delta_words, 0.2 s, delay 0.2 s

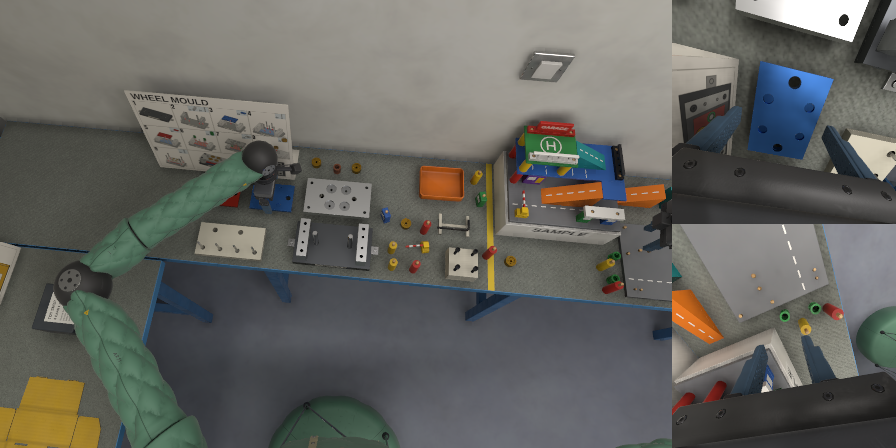R 792 1075 365, 0 100 0, -27 0 -96, 44. L -190 1202 547, 0 100 0, -10 0 -100, 102. Base. Camera 1248, 0 94 35, 100 0 0

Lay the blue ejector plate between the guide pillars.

R right 0 L down 18 near 1 B500500500
